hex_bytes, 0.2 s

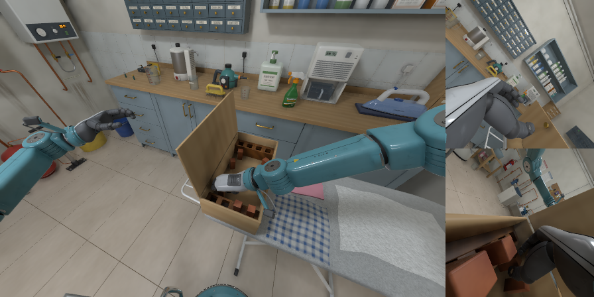R -2 464 283, -18 92 36, -98 -21 5, 15, tips 15 26 124, 15 67 125, 7 44 74. L -309 250 402, 98 -13 -13, -13 0 -99, 47, tips 15 -16 124, 21 -78 126, 4 -78 125. Base. Head 6 43. Camera 1397, 0 68 73, 100 0 0

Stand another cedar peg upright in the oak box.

8027FF80F800800800D8880080080080080080080080080080080080080080080083E800800800800800800800800800800800800800800
